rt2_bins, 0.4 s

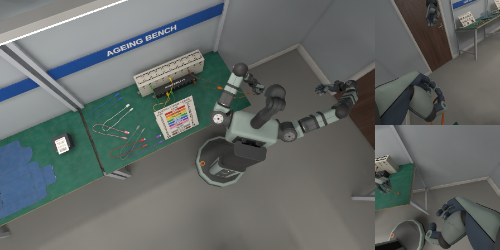R 447 -432 1146, -53 60 -60, 82 18 -54, 10, tips 14 23 91, 14 55 91, 6 37 62, -8 34 56. L 415 -80 1016, -38 -25 -89, -56 83 1, 0, tips 15 -30 91, 17 -41 92, 6 -38 53, -8 -36 47. Base. Camera -414 322 2523, 30 4 -95, 22 -97 2

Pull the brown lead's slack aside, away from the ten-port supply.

0 128 128 128 128 128 128 223 128 128 128 128 128 128 128 128 128 128 128 128 128 126 130 128 128 128 254 128 123 126 129 131 126 128 128 128 128 128 128 128 128 128
